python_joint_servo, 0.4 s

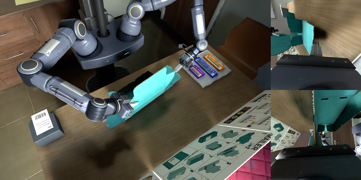R joints 42 69 69 76 -30 66 -81, 558 -112 150, -4 80 -60, -99 -9 -5, 3. L joints 52 51 29 93 13 54 -35, 455 244 37, 8 -82 -57, -6 57 -82, 0. Torso joints 492. Base. Camera 865 -319 847, -44 30 -85, 53 85 2
right.servo_j([0.737, 1.198, 1.203, 1.322, -0.517, 1.159, -1.412])
right.gripper.move(0.003)
left.servo_j([0.916, 0.897, 0.499, 1.627, 0.220, 0.946, -0.603])
left.gripper.move(0.000)
torso.move(0.492)
base.move(0.000, 0.000, 0.000)

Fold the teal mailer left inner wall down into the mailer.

right.servo_j([0.701, 1.167, 1.169, 1.348, -0.552, 1.129, -1.369])
right.gripper.move(0.000)
left.servo_j([0.952, 0.944, 0.590, 1.646, 0.322, 0.994, -0.641])
left.gripper.move(0.056)
